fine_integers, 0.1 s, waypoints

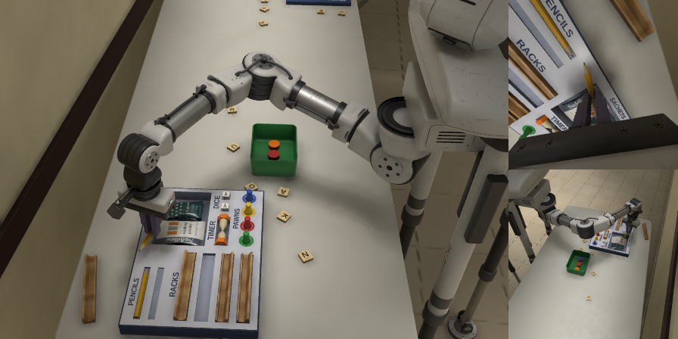R 779 117 78, 0 -1 -100, 94 -33 0, 10. Base. Camera 532 954 1056, 2 -73 -69, -100 -3 1
77902,11749,7780,25612,18099,-80,998,0,0,0

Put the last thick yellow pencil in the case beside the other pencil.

76455,19931,7597,23473,20843,-74,16,30,8,0
